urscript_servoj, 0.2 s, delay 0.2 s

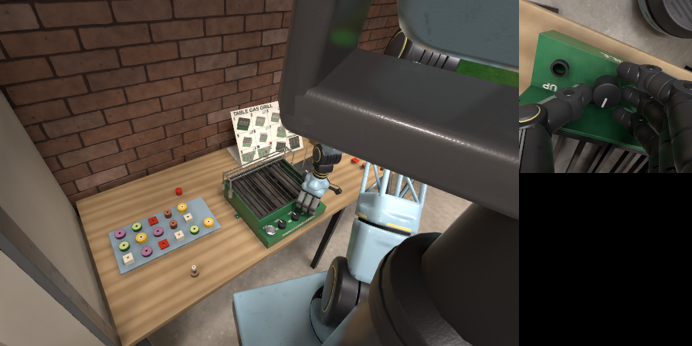R joints 33 42 14 120 -21 23 -133, 564 -191 87, -3 3 -100, -65 76 4, 31, tips 0 -27 176, 30 20 177, 0 28 179, -30 21 177. Torso joints 597. Base. Camera -72 294 947, 69 -26 -68, -27 -96 9
servoj([0.5721, 0.7297, 0.2393, 2.0967, -0.3734, 0.3962, -2.3146])
rq_move(203)
set_thumb([0.000, -0.027, 0.176])
set_index([0.030, 0.020, 0.177])
set_middle([0.000, 0.028, 0.179])
set_ring([-0.030, 0.021, 0.177])
set_torso([0.597])
set_base([0.000, 0.000, 0.0000])

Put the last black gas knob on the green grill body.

servoj([0.5659, 0.7403, 0.2327, 2.0965, -0.3780, 0.3846, -2.3093])
rq_move(229)
set_thumb([0.000, -0.020, 0.174])
set_middle([0.000, 0.017, 0.176])
